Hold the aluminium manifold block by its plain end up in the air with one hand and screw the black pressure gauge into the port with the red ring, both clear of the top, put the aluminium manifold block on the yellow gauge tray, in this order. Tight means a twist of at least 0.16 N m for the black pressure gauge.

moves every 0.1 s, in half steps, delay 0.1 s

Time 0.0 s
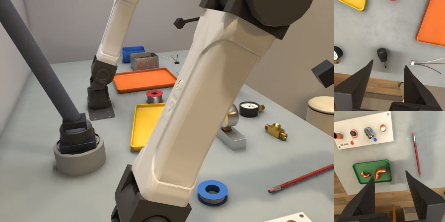C524 R567558345497600500472499596075 L526559486499600499472501596075

hold
R497496506502492500500
R490490519508482497500
R478486542516460495500
R462486568525434492500
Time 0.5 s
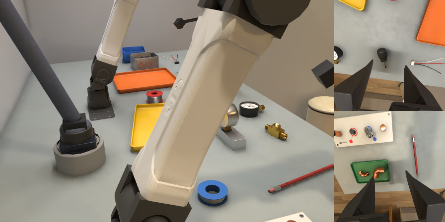C524 R566558347498600503465497593075 L526559486499600499472501596075

R453490582531416487500
R447496585533410485500
R443502585533410483500
R439508586533410483500
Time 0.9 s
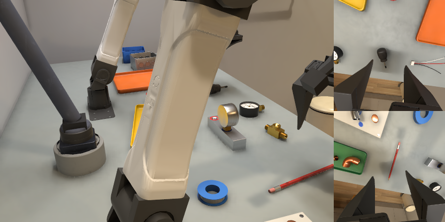C524 R558557363499598521421486559075 L526559486499600499472501596075

R435514588532410481500
R429520589534412481500
R425526589534416481500
R431530580531428483500
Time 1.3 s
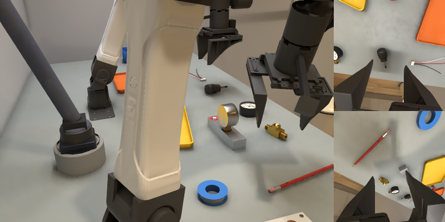C524 R545561380491591540400490500075 L526559486499600499472501596075

R445534565521448488500
R462536544512470495500
R478528524504486498500
R489518509
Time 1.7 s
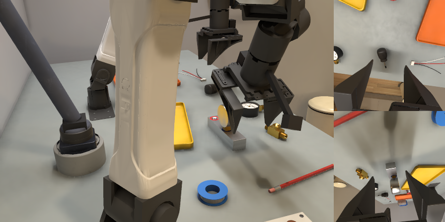C524 R537567391485587547404499471075 L526559486499600499472501596075

hold
hold
R494512501498498502484
R492516505500500504500
R489522513503502506500
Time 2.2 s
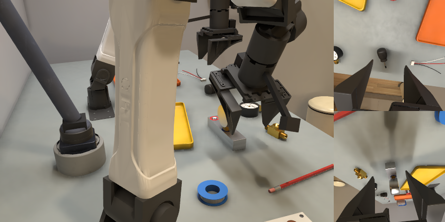C524 R536567392485587548405500470066 L526559486499600499472501596075

R484532523505502508500
R481542530505502510500
R481548530503502508500
R483550530503502506500
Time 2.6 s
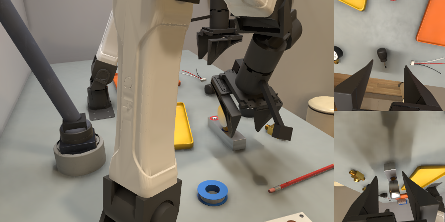C524 R534572396483585550404498471059 L526559486499600499472501596075

R484548525500502504500
R488544519
R491534511
R492526505
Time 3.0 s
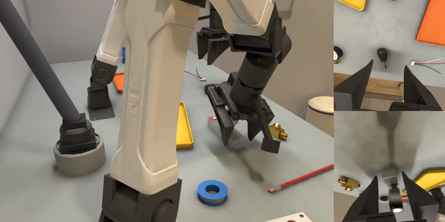C524 R533580401482584552404496473059 L526559486499600499472501596075

R494518501
hold
hold
R499506506498500500500
R501500510500502498500
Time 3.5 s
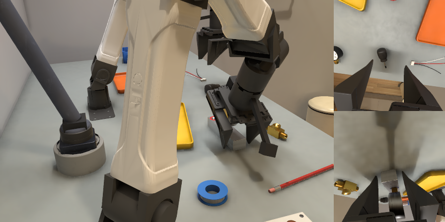C524 R532581402482583552404496473059 L526559486499600499472501596075

R501498512
R501498512
hold
hold
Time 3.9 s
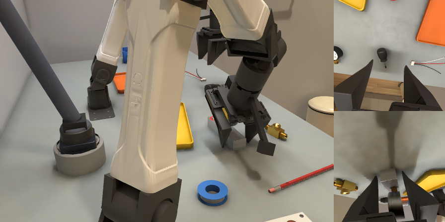C524 R532581403483584552404496474059 L526559486499600499472501596075

hold
R503500506502500498460
R503500506500500498460
R501500506500500498460
R500500504500502498468
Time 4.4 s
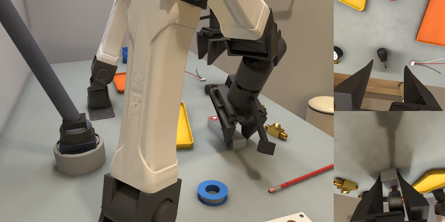C524 R532581403483583552404497473032 L526559486499600499472501596075

hold
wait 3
R503480512506500497500 L511498487502500500500
R502456520510500495500 L523496470504500498500
R500426522515502493500 L551496441505500493500
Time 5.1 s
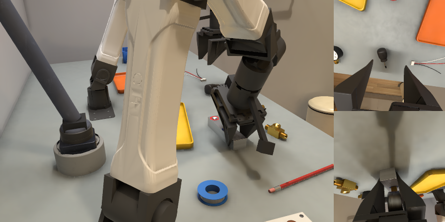C524 R532581403483584552404497474032 L526559486499600499472501596075

R498398524521508490500 L571502413507500491500
R490386519527520486500 L575508393507498489500
R477392510533534485500 L568514384507498487500
R464418499537540489500 L560518380505498488500
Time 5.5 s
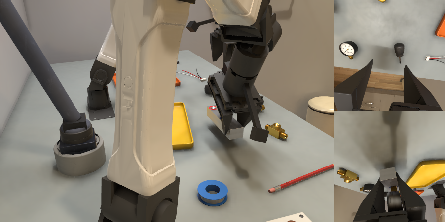C524 R530571403489582556402500481032 L537559471505600503472498596075

R459446496539542493500 L552526381503498488500
R461464495542540496500 L539538392503498492500
R468468499546540500500 L526548407501498494500
R476466504548534500500 L517548438
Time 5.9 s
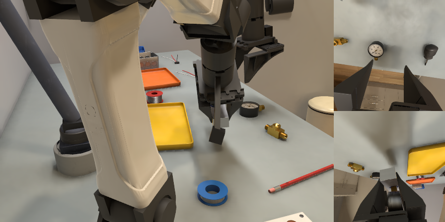C524 R521564398510572569401504510032 L546563448513599505470499595075

R481464510548528500500 L511540467502500498500
R489462517544518498500 L503530488
R498458522536512497500
R504454528530506493500
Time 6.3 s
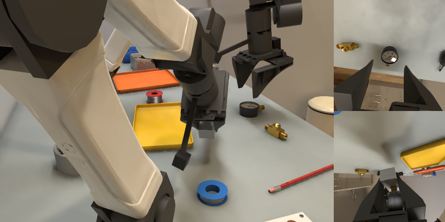C524 R515566394522560577405496531032 L549569440516599505470500595075

hold
hold
hold
L500520504500496502497
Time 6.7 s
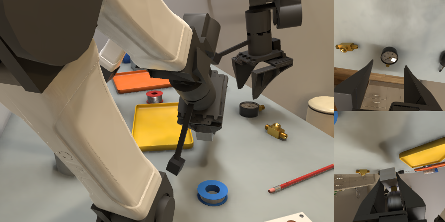C524 R515566394524558578406494533032 L549569439516599505470500595075

L501528508502494502500
L503540508502494502500
L507548507502492502500
L509554507500492502500
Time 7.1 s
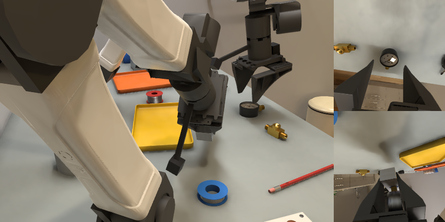C524 R515566394524558578406494533032 L549573440516599506468500595072

L507556509
L505552508
L503546506
L502536504
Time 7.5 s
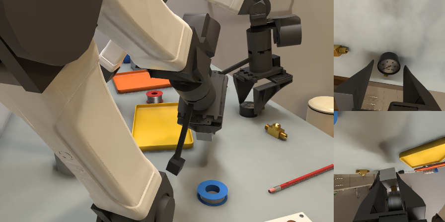C524 R515566394524558578406494533032 L551581441516599506465500594072

L500528504
hold
hold
hold
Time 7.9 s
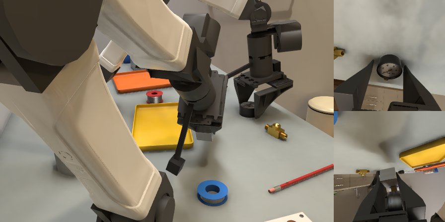C524 R515566394524558578406494533032 L551583441516599506465500594072

L496514504500500502460
L496514504500500502460
L496512504500500502460
L495512508502498504460
L495512508502498504490
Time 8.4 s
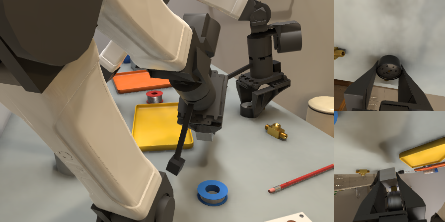C524 R515566394524558578406494533032 L552584440516599505465501594050

L495510507502498504490
L495510507502500504490
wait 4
L498484504498498500500
L498454500494496501500
L478418496480486506500
L455388490465476511500
L428380484452464520500
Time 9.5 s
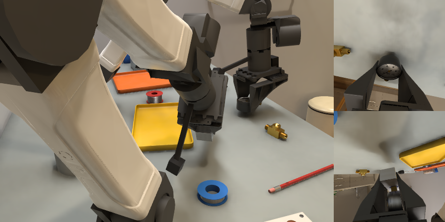C524 R515566394524558578406494533032 L548577440510599498460506591050

L416388475444456527500
L411398470441452531500
L413406469439450535500
L423408469437448536500
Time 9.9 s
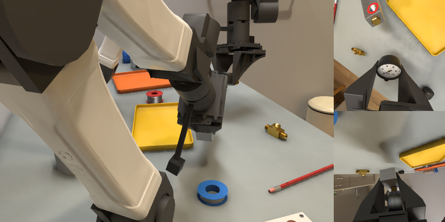C524 R515566394524558578406494533032 L532558436496593464433524570050

L433408472437446538500
L448410474437446536500
L460420477439450533500
L471438485446456529500
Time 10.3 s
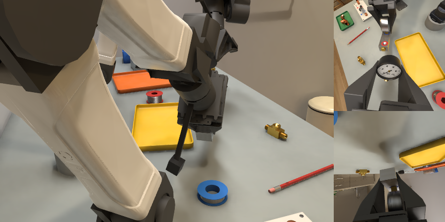C524 R515566394524558578406494533032 L521545432493573432410525537050

L481458490456464524500
L489478491469476515500
R511450533 L493492493481486508500
R510446545 L497494494
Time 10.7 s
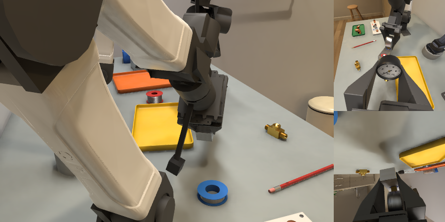C524 R515566394524558578406494533032 L516538429500550413401514508050

R510440563 L500492496492496499500
R508434590521500492500 L500488498
R504426612524500494500
R499426623
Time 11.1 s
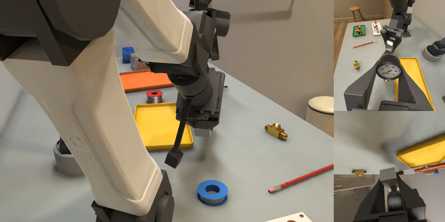C524 R514566400524560577406494533032 L516539429501548412401513506050

R493432623526500496500
R492440609
R490446595
R495448577
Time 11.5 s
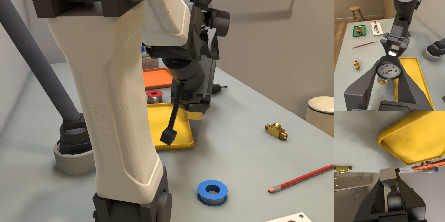C524 R511564415523559577406493533032 L516539429501548412401513506050

R500446564
R505444552524502496500
hold
hold
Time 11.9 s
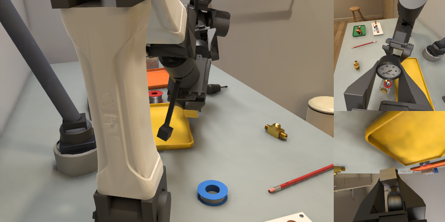C524 R510565419523560577406493533032 L516539429501548412401513506050

hold
R508436541526502494500 L498492498496498498500
R508432541528502494500 L496496496498498498500
R508432541 L494502497500498498500
L494506499500496498500
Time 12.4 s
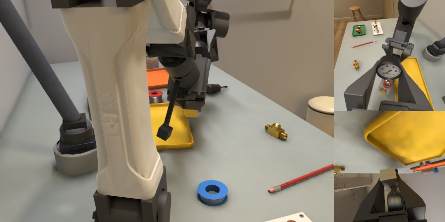C524 R510564419523559577406493533032 L516540428501548412401512506050

L496514500
L498518502500498500500
L500514504
L502508504
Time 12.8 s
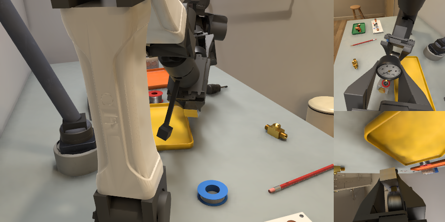C524 R510564419523559577406493533032 L515543429502549413401513505050

L502506504498498502500
hold
hold
hold
L502502504496496500500
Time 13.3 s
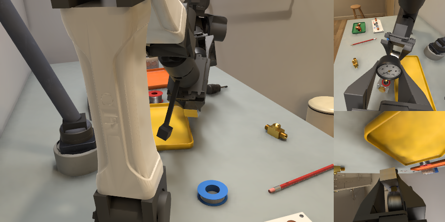C524 R510564419523559577406493533032 L515544429503549413401513504050

L503502508496492498500
L503506508
L503506506496496500500
L504504504
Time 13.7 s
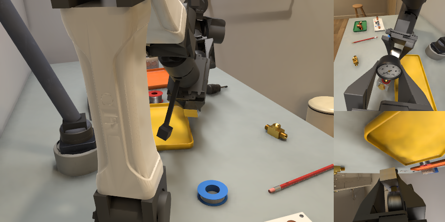C524 R510564419523559577406493533032 L515546430505549413401513501051

L502504502
L498500502495500494500
L494496501497500490500
L498494498501500490500
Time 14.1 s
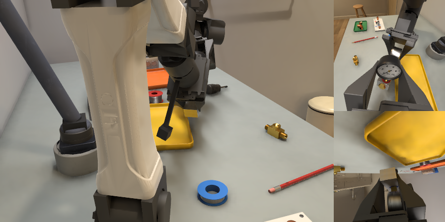C524 R510565419523560577406493533032 L515546430505548413401513501050

L503492494505500493500
L510496495504500500500
L512500497501498506500
R509432539 L512498503497498506500
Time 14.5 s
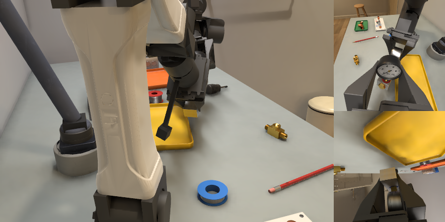C524 R510564419523559577406493534032 L516546430506549413401513501050

L513498507494498505500
L507500507490498505500
L501500508490498503500
L495498507494500497500
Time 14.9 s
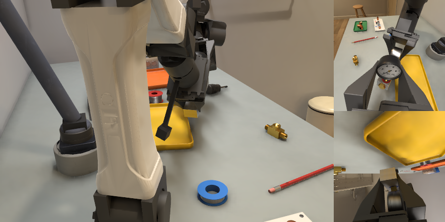C524 R510565419523560577406493534032 L516547430505548412401512501050

L492496505499500492500
L494496501501500492500
L496498496503500492500
L500496496505500492500
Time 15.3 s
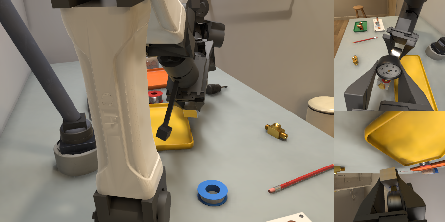C524 R510565419523560577406494533032 L515547431505547412401512501050

L506494497505500493500
L508496499504500498500
R509432539528500494500 L510498503500498502500
R517432539527494492500 L506500503498500502500
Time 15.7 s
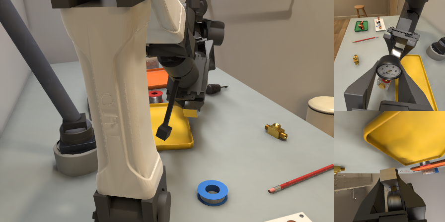C524 R510564419523560577406493534032 L516547431506548412401512500050

R523432536525486486500 L500500502
R537436533520470480500 L500494500498500498500
R549442532518458474500 L502488498498500496500
R553442533516452473500 L502486498
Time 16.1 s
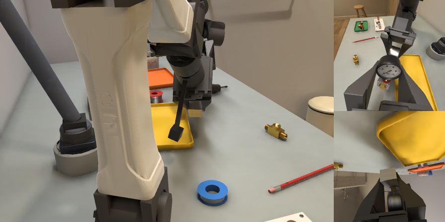C524 R514564418516560579402499521032 L516547431505547412401512500050

R555442535515452471500 L502484498499500494500
R553440537513452471500
R549442538514454473500 L502484498
R542444541514462477500 L502484496
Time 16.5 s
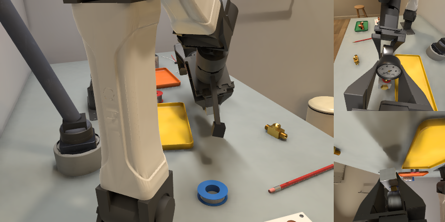C524 R522563418499562579401512489032 L516546431506548412401512500051

R530448540517474482500
R521450536 L501480494499502494500
L501474492
L499468490
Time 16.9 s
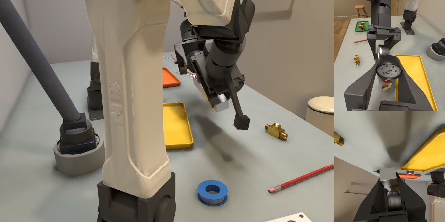C524 R525562419491563577405518475032 L516546431506548412401512500050

L497468488
L497468488
hold
hold
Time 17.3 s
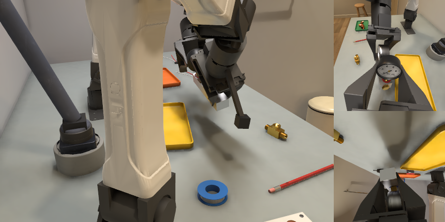C524 R525561419491562578405518474032 L516545431506549413401512500050

hold
R513450533519498492500 L502490496496500498500
R513442535523496490500 L502506502498500500522
R511442537 L502510504498498502500
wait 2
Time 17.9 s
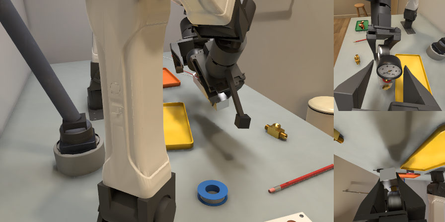C524 R525561420491562578405519474032 L516545431507549413401513500072

L500502502
L501486506498500500500
L497464510502500498500
L489432513506504495500
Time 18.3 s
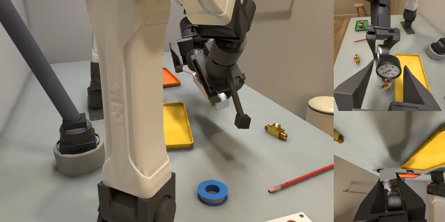C524 R525561420491562578405519474032 L516544432506549413401512500072

L479416508516510495500
L465444487539526489500
R513440537 L455490470565540480500
R519438538519494486500 L451522466578546477500
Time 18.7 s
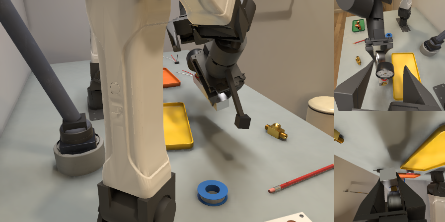C524 R525561420491562578405519474032 L511534431499563422402515513072

R526434544516490480500 L456530482582542475500
R542432548508482471500 L464528499584538471500
R553430554501474464500 L475520508583536467500
R557428551497470460500 L485508517581532461500
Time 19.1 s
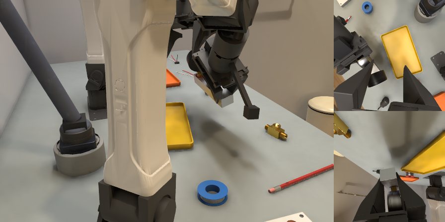C524 R529560421491568572409524466032 L504541428497595468414514549072

R554430543497468462500 L498496522578530455500
R547434536495466464500 L516482521570526446500
R543440532493464468500 L531470513563524436482
R537444529494466472500 L544462500550520433500
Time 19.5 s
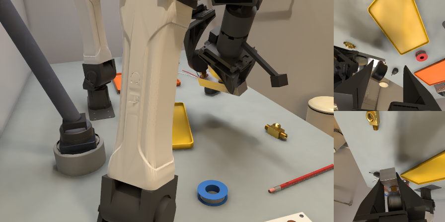C524 R537555423491581558425533442032 L505541432527595516430508571072

R528448524496470476500 L543468492539514438500
R522452522502478482500 L534488493524510458500
R518458523507486487500 L522504498514506477500
R512462525511492491500 L510508501505502490500
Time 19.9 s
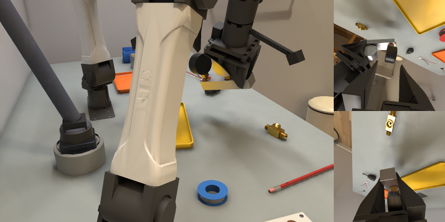C524 R541553423491588546441533426032 L513537430560574531441514580054

hold
R508464523 L500498502
hold
L502498502500500498495
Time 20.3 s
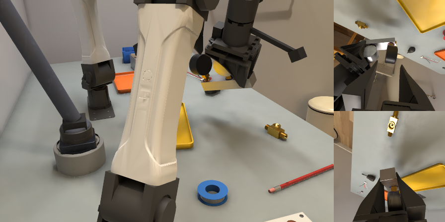C524 R541553423491589545443532425032 L514538431561572532441514580054

L504502504498502498500
L509508507496502498500
L515520513496502500500
L521530516496502500500
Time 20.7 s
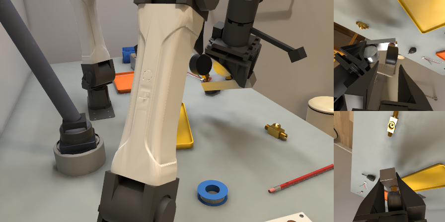C524 R541553423491589545443532425032 L515539431562572531442515580049

L523542514496502502500
L521546510498502504500
L514536505
L510524501500500502460
